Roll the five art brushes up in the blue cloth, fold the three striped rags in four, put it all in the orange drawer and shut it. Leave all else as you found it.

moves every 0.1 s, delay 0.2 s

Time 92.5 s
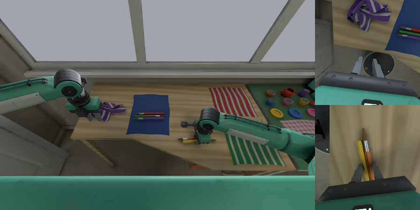C552 R553664319500600500494500600030e639606284 L430624328500600500600500501030e349566282 E500552

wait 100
R500499500
R500498500
R500497500
R500497499
R501496499
R501496499
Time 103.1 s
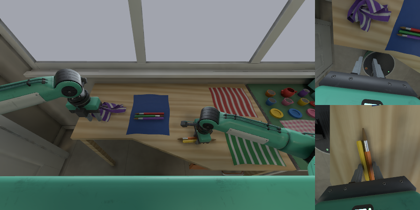C552 R553663319500600500494500600030e638605284 L430624328500600500600500501030e349566282 E500552

R500496499
R500497499
R500497499
hold
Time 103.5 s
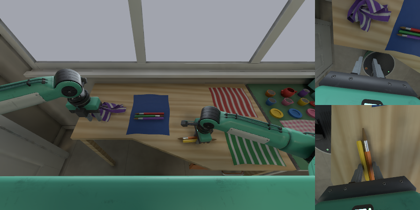C552 R553662319500600500494500600030e639605284 L430624328500600500600500501030e349566282 E500552

hold
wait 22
R496497502
R491495504
R486493506
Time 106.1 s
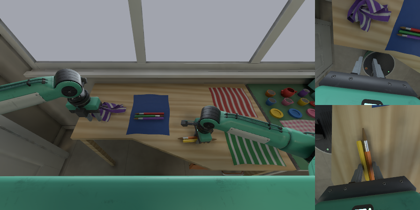C552 R552661320500600500494500600030e638605285 L430624328500600500600500501030e349566282 E500552

R483492508
R480492510500501500500
R478492511
R477493511
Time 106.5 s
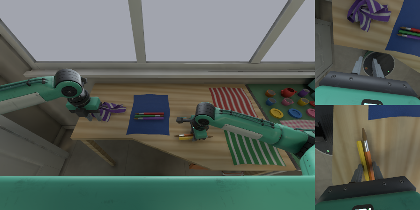C552 R545658324500600499495501600030e632608291 L430624328500600500600500501030e349566282 E500552

R477494512501501500500
R476497512
R475497513
R472498515
